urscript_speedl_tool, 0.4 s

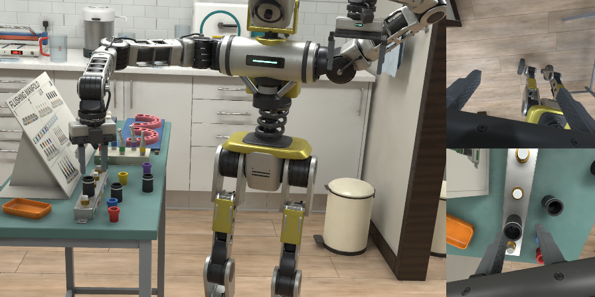R -310 520 1416, 0 100 0, 91 0 41, 43. L 341 236 1457, 0 100 0, -96 0 27, 110. Base. Camera 626, 1 30 95, 100 -5 0

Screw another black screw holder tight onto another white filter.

speedl(in_tool([0.049, 0.163, -0.012, -0.01, -0.01, -1.71]), a=5) # right
rq_move(156) # right
speedl(in_tool([0.000, 0.000, 0.000, 0.00, 0.00, 0.00]), a=5) # left
rq_move(0) # left
set_base([0.000, 0.000, 0.000])
